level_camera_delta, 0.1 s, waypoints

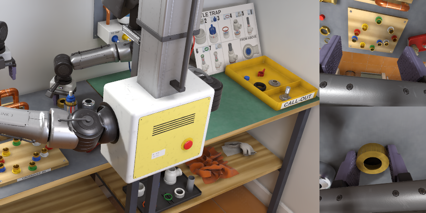R -279 1157 1691, 0 100 0, -98 0 19, 47. L -455 894 1417, 0 100 0, 83 0 56, 94. Camera 1172, 6 56 83, 99 -11 0

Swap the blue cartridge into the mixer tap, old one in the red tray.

R501446498500500500488 L501500500500500500500
